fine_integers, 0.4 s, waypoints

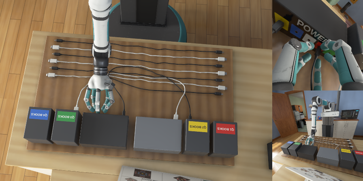R 721 -151 60, 87 0 -50, -15 -95 -27, 36, tips 0 -27 146, 24 -8 146, 15 21 146, -15 21 146, -24 -8 146. Base. Camera 1074 30 1412, -31 -2 -95, -7 100 0
72129,-15059,5969,-25601,4038,-14829,3620,0,-2691,14640,2415,-769,14583,1480,2081,14626,-1509,2101,14636,-2443,-763,14606,0,0,0

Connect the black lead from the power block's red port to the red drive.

68464,-15040,8109,-25591,4045,-14836,3858,0,-2735,14679,2590,-797,14658,1655,2209,14601,-1618,2190,14677,-2560,-849,14648,-31,3,-4
